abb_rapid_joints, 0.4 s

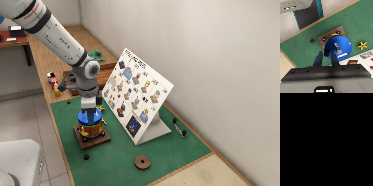R joints -38 11 131 0 37 -137, 351 231 933, 0 0 -100, 7 100 0, 25. Torso joints 471. Base. Camera 365 -365 1450, 23 80 -55, 97 -23 7
MoveAbsJ [-38.4,11.3,131.1,-0.1,37.4,-137.3], vmax, fine, tool0;
g_MoveTo 25.5;
Set_torso [471.4];
Set_base [0.0,0.0,0.0];

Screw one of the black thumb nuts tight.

MoveAbsJ [-38.4,11.5,130.9,0.0,37.8,-140.9], vmax, fine, tool0;
g_MoveTo 0.5;
